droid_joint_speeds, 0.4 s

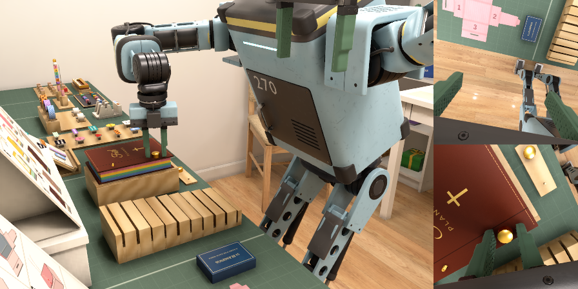R joints 111 28 -93 114 -95 88 -164, 417 -78 110, 0 0 -100, -94 34 0, 29. L joints 20 118 38 117 -49 102 -138, 329 353 402, 0 0 -100, 0 -100 0, 110. Torso joints 424. Base. Camera 738 810 506, -45 -81 -38, -87 49 0

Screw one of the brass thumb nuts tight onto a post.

[0.00, 0.00, 0.00, 0.00, 0.00, 0.00, 0.01, 0.99, 0.00, 0.00, 0.00, 0.00, 0.00, 0.00, 0.00, 0.00, 0.000, 0.000, 0.000, 0.000]
